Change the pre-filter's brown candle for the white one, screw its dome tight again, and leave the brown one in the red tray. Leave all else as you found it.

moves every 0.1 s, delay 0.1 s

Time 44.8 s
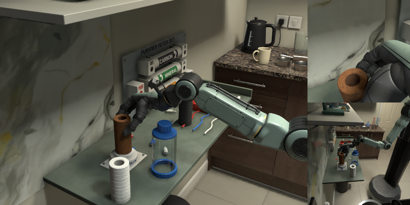C525 R475626477438574475463500593052t520517649i531587650m508587650r487548580e600610432

Rt500502500i500499500m501500500
Rt500509499i499495499m500498499r500500499
Rt501515498i499493499m500496498r500500496
Rt501517498i499492499m499493498
Rr500500496
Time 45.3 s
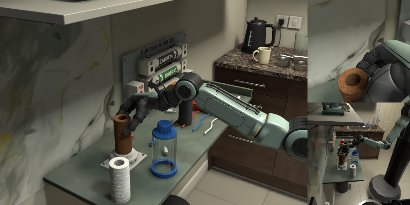C525 R474626477438574475463500593049t520519649i531587650m508587649r487549577e600610432

Rt501516498i499491498m500492498r500500497
Rr500500497
Rr500501497
R500498500
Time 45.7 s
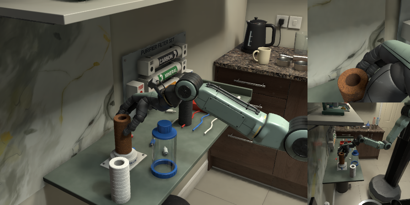C525 R475626477438574475463500593049t519519649i531586650m508586649r487549573e600610432

R500492500500501500500t501517498r500501497
R500482500500502500500
R501468501500503500500r500501497
R503457503500505500500
